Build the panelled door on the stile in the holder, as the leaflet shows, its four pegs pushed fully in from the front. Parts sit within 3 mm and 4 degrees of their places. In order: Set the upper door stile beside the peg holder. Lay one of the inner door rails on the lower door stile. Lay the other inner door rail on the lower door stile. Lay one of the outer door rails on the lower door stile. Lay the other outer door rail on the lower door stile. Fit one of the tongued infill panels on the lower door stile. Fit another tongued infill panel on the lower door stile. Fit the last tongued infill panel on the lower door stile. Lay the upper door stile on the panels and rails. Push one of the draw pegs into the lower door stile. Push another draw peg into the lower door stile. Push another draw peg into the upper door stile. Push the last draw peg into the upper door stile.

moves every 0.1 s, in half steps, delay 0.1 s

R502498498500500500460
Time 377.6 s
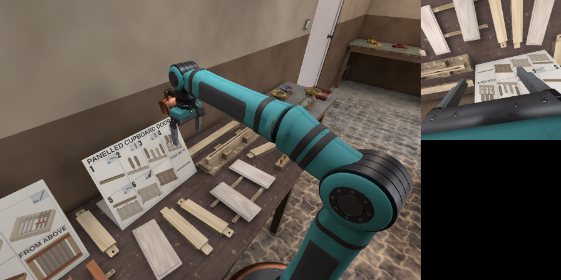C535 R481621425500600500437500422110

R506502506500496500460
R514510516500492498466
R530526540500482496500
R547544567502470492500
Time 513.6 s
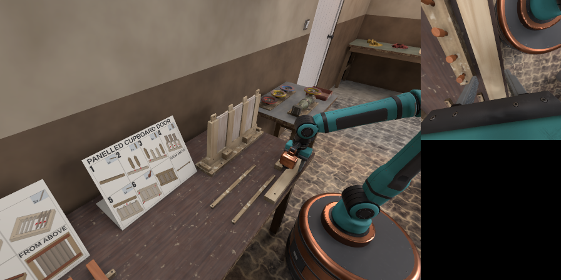C535 R605683454500600500576500435058

hold
R502510498
R502522498
R502532498
R500532500
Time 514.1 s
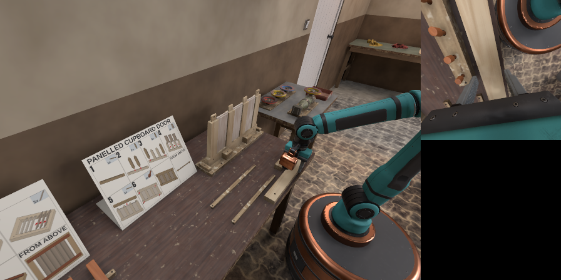C535 R605685454500600500576500435058

R500522500
R502512500
hold
hold
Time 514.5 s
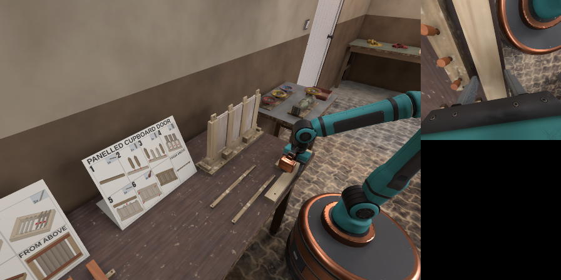C535 R605689454500600500576500435058

hold
R500498498500498500479
R500500498
hold
hold
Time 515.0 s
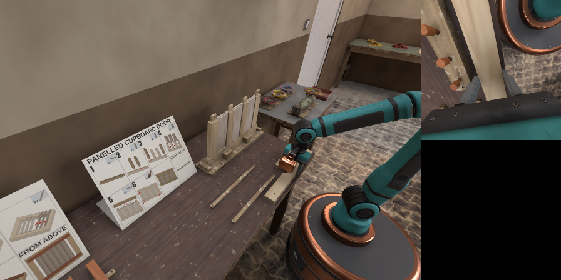C535 R605689454500600500576500435050

R502500500
R502500500500500500500
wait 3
R502486500
R500466500
R498432500
R494402502502500502500
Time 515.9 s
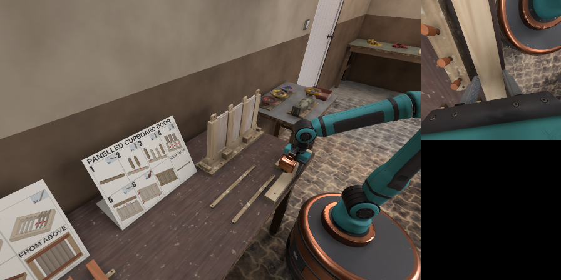C535 R605687454500600500576500435050

R488390506512500512500
R480388512522500526500
R468388522534500540500
R458382529541500551500
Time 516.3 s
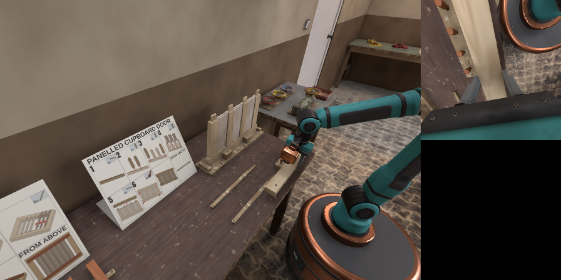C535 R603674455496600504576506436050

R437376543547500557500
R419372555549500561500
R403370567551500561500
R391370577551498561500
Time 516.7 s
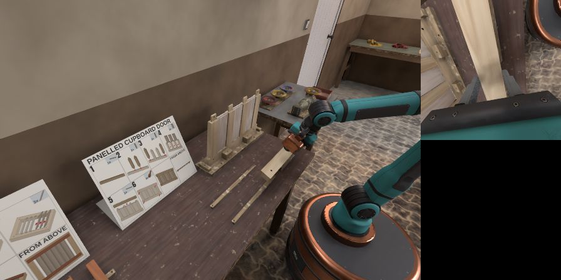C535 R595656460470592526570539440050

R383372583551498561500
R377374587551498561500
R377380587549500561500
R381386585549500559500
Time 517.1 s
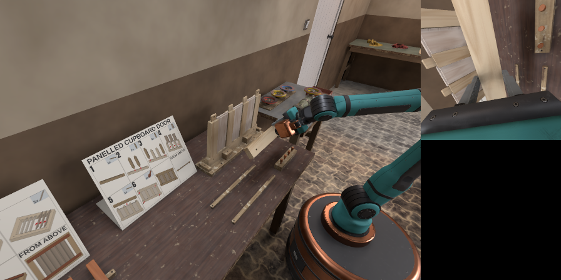C535 R576635474443566549550575457050

R395400575547500555500
R411414563543498551500
R427430549541498549500
R440442541539498544500
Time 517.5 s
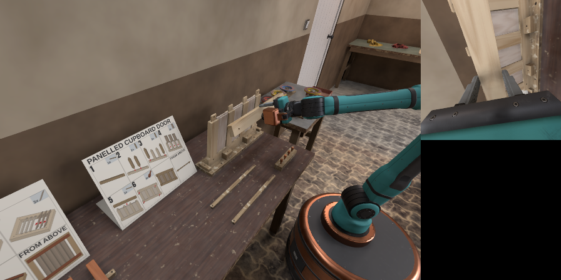C535 R560620486429535561526594477050

R444448537537498542500
R438448541532498536500
R429450547524498528500
R425458553
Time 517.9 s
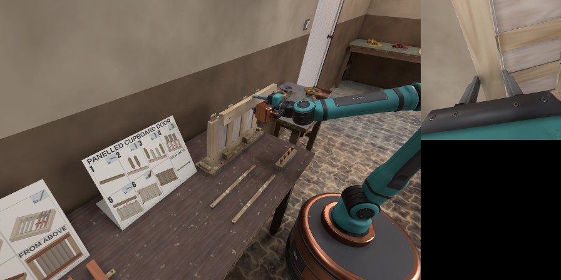C535 R551613493424508565506600495050

R427472553508500510500
R446492541
R466502528
R484506514
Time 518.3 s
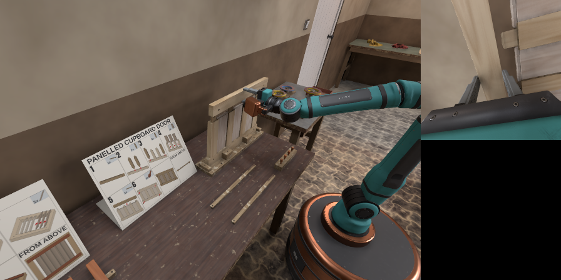C535 R541609500424501565500600499050

hold
hold
hold
hold
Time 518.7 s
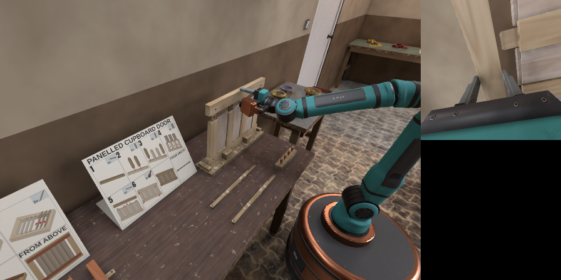C535 R538610501424500565500600500050

hold
hold
R504496500
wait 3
R504500498
R504504498
R504508498
R504512498
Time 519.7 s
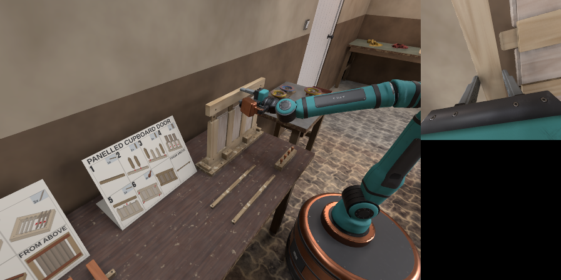C535 R539610501424500565500600500050

R502514500
R502514500
R502514500
R504514500
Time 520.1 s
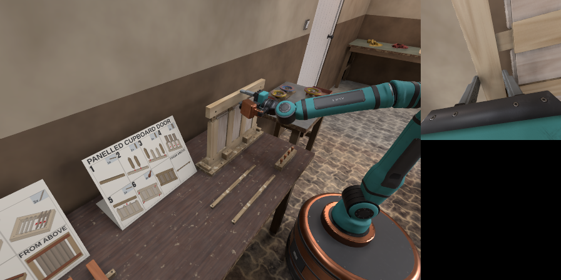C535 R539613501424500565500600501050

R504514500
R502516500
R502516500
R502518500
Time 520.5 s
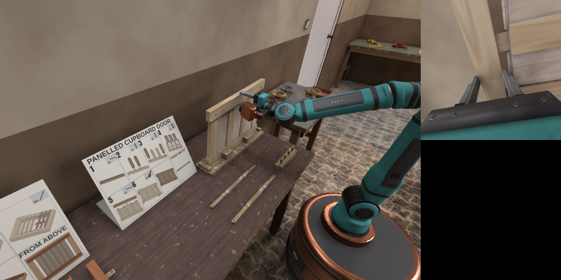C535 R539615501424499565502600503050

R504518500
R504520500492498504500
R502496500500500500500
hold
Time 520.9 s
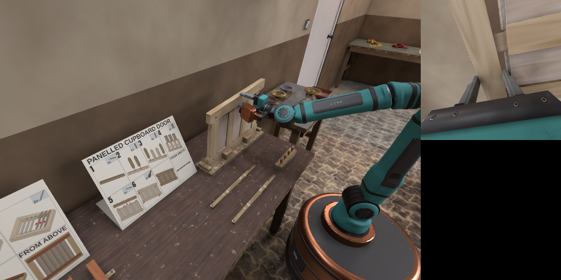C535 R539616501424497565500600504050

hold
hold
hold
hold
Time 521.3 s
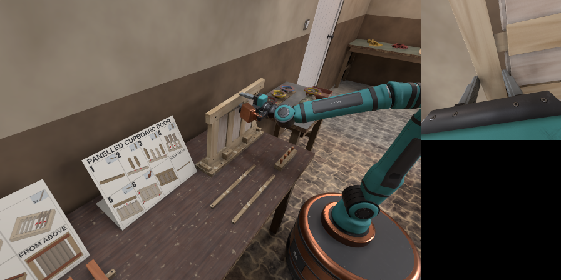C535 R539616501424498565502600505050

R502486500494500502512
R502474500492500504500
R504464500490500504500
R504462500492500504500
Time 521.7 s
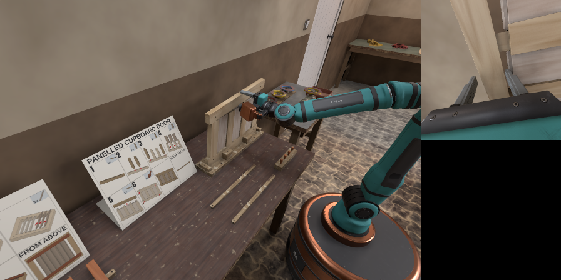C535 R539614501424499565501600502062

R504468500494500504500
hold
hold
hold
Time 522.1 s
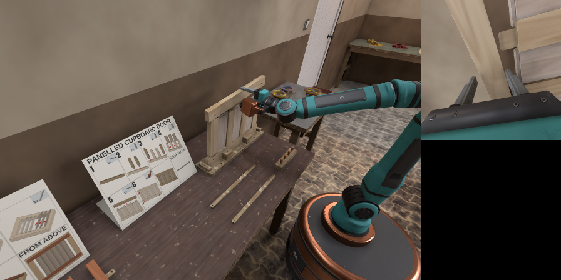C535 R539610501424501565500600499063

hold
R502496500500500500500
R502498502
R502502502
R502506502
R502510500
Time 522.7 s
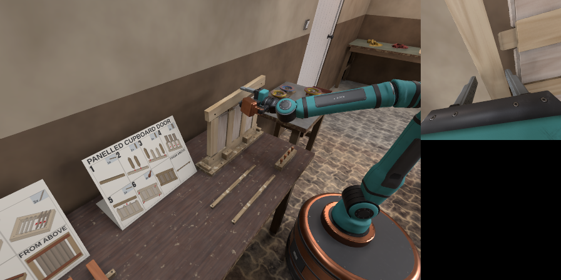C535 R539611502424501565500600498063

R502512500
R502510500
hold
hold
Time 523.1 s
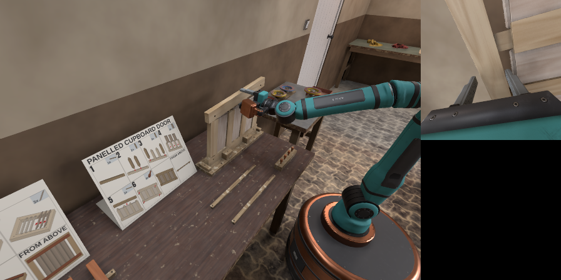C535 R539613502424501565500600498063

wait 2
R502498500504500496500
R500502500506502492475
R498504500508502486500
R498506500508502486500
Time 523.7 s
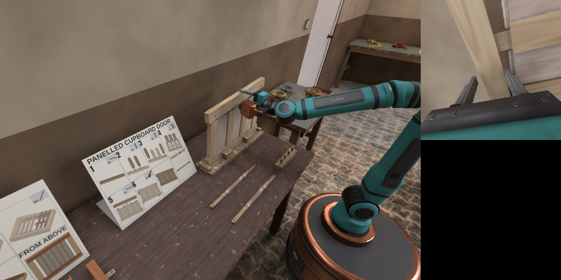C535 R539614502424502565502600500051

R500504500506502488500
hold
hold
R502498500504500500500
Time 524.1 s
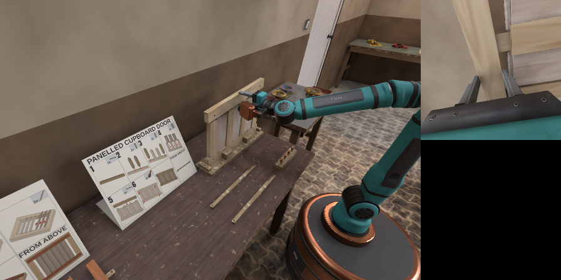C535 R538614502425504566508600503050

hold
R502498498506498502500
R502498498506498504500
R502498498504498506500
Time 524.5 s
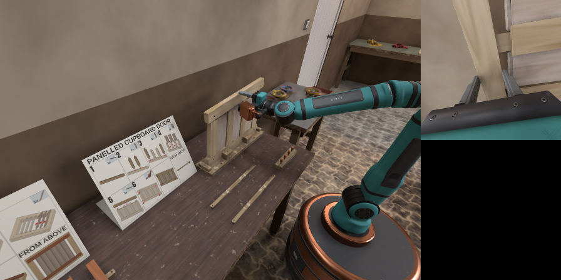C535 R538615502425503566508600504050

hold
hold
R502496500502500502500
hold
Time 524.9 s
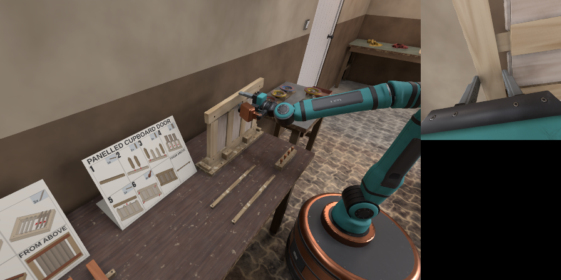C535 R538615502424501565506600506050

hold
hold
R504496498
R508496498
R510496498
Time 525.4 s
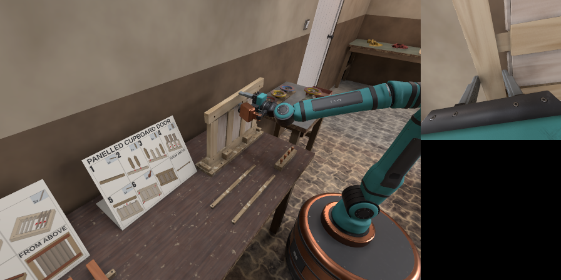C535 R538615502424500565505600506050

R510496500500500502500
R508498500
R506502500496500504500
R504508500494500506500
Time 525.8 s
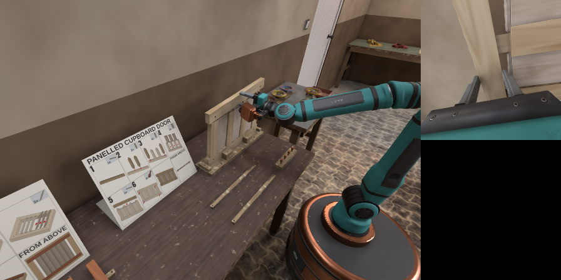C535 R539615502424500565505600506050

R504510500494500506500
R504512502494500508500
R504512502494500508500
R504514500494500506500
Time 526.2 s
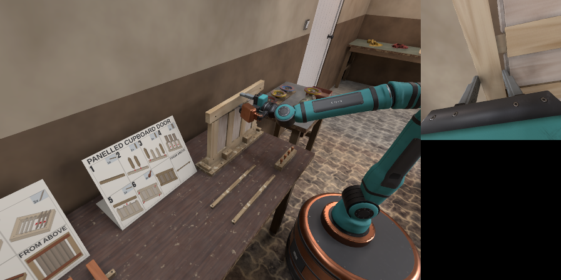C535 R539617502424500565502600503050

R504514500
R502514500
R502510500
R502506500
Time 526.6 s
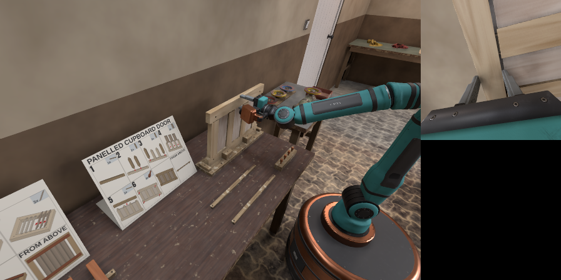C535 R540619502424500565500600500050

R502502498500500500512
R502500500500500500500
R502500500
hold
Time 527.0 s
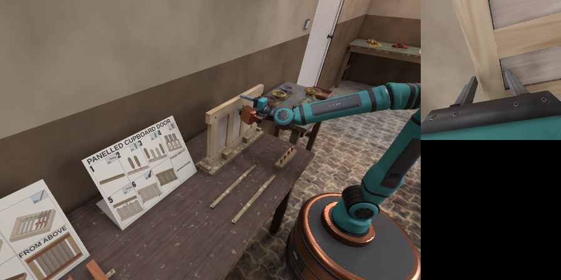C535 R540620502424500565500600500062

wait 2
R516498490
R532500482
R564514475
R592528473502500498500
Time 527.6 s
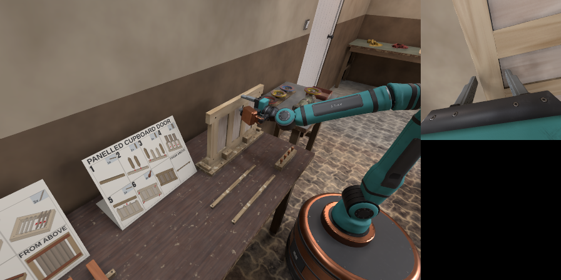C535 R542621501424500565500600500062

R602540477508506482500
R598544483518514464465
R586544489525520444500
R578546493527522430500
